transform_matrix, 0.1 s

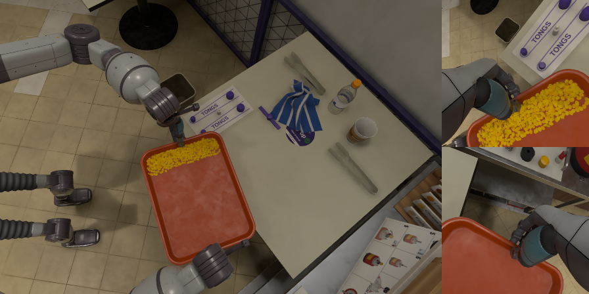R 811 -294 863, -11 56 -82, 15 -80 -58, 0, tips 22 56 151, 33 76 153, 8 75 153. L 733 101 863, 11 -57 -81, 15 -80 58, 0, tips 22 -55 151, 33 -74 154, 8 -73 153. Base. Camera 795 -291 1884, 8 33 -94, 99 -14 3
right matrix: 0.982 0.152 -0.113 0.811 0.189 -0.804 0.564 -0.294 -0.005 -0.575 -0.818 0.863; gripper: 0.000; thumb: 0.022 0.056 0.151; index: 0.033 0.076 0.153; middle: 0.008 0.075 0.153
left matrix: 0.983 0.152 0.106 0.733 0.185 -0.798 -0.573 0.101 -0.002 0.583 -0.812 0.863; gripper: 0.000; thumb: 0.022 -0.055 0.151; index: 0.033 -0.074 0.154; middle: 0.008 -0.073 0.153
base: 0.000 0.000 0.000

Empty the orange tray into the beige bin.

right matrix: 0.982 0.152 -0.113 0.811 0.189 -0.807 0.559 -0.296 -0.006 -0.570 -0.822 0.864; thumb: 0.023 0.075 0.142; index: 0.032 0.066 0.150; middle: 0.008 0.064 0.148
left matrix: 0.983 0.152 0.106 0.733 0.186 -0.800 -0.570 0.103 -0.002 0.580 -0.814 0.863; thumb: 0.024 -0.076 0.142; index: 0.032 -0.063 0.150; middle: 0.008 -0.065 0.149
base: -0.024 0.035 -0.043
